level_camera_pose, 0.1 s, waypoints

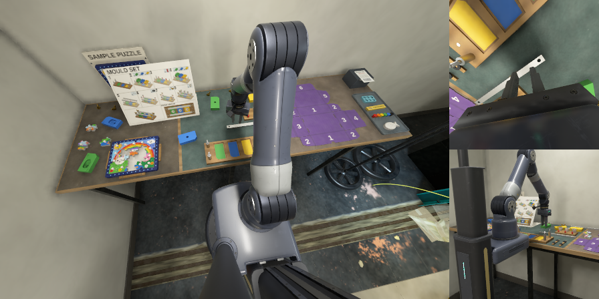R 67 651 521, 1 100 -1, -98 1 20, 26. Base. Camera 733, 0 89 47, 100 0 0
R517663380501600499402501520026 B500500500

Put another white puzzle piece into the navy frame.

R517663380501600499402501519026 B503480504
